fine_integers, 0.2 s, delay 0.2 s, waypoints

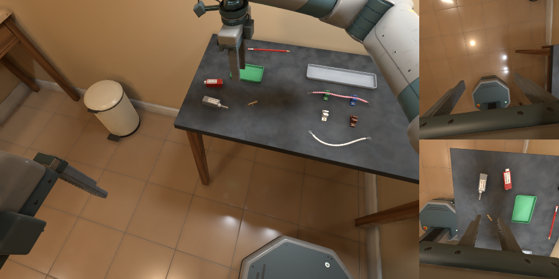R 454 -599 149, -12 2 -99, -8 -100 -1, 42. L 592 -60 299, 0 0 -100, 0 -100 0, 128. Camera 367 -96 652, 18 -44 -88, -96 -28 -6
45422,-59945,14851,-31217,1204,1962,4233,59236,-5995,29946,-31390,-12,10,12800

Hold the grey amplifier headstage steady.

55031,-57078,9851,-31193,1514,2733,4234,59246,-5996,29931,-31406,-18,12,12800
